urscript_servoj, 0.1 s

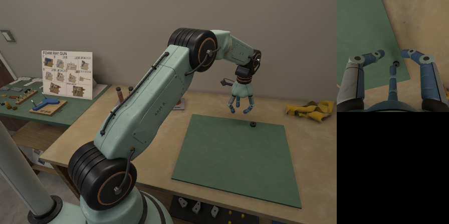R joints 29 50 64 3 61 21, 558 -308 92, 1 0 -100, 62 -78 0, 42, tips 0 -29 146, 25 14 146, -25 15 147. Torso joints 300. Base. Camera -204 -253 664, 73 29 -62, 30 -95 -9
servoj([0.4986, 0.8747, 1.1107, 0.0608, 1.0578, 0.3718])
rq_move(179)
set_thumb([0.000, -0.029, 0.146])
set_index([0.025, 0.014, 0.146])
set_middle([-0.025, 0.015, 0.147])
set_torso([0.300])
set_base([0.000, 0.000, 0.0000])

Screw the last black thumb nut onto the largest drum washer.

servoj([0.5597, 0.9379, 1.0163, 0.0572, 1.0934, 0.1834])
set_thumb([0.000, -0.030, 0.147])
set_index([0.026, 0.015, 0.147])
set_base([0.000, 0.000, 0.0002])
